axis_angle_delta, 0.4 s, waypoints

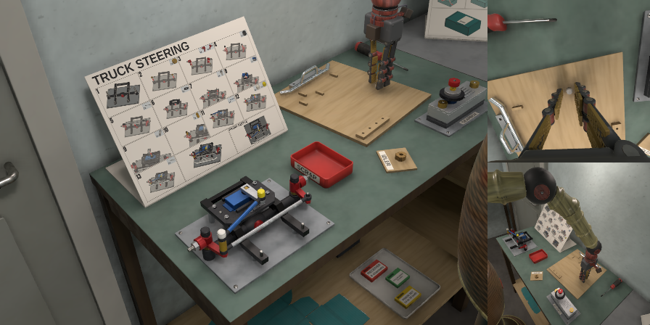R 669 -190 921, -1 1 -100, -100 -3 0, 26. Base. Camera -200 773 1621, 68 -40 -61, -55 -83 -7

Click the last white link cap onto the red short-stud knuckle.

position: -0.1 0.0 -0.9; rotation: -0.45 -0.89 0.01 0.2
base: 0.0 0.0 0.0
